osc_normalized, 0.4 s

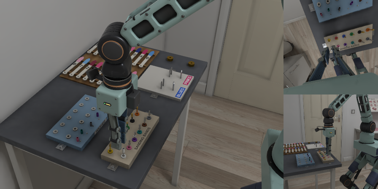R 471 44 80, 0 0 -100, -16 -99 0, 14. Base. Camera 272 603 686, 19 -77 -61, -96 -26 2

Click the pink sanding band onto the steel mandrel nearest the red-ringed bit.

[0.543, -0.082, 0.026, 0.000, 0.000, 0.000, 0.79, 0.000, 0.000, 0.000]
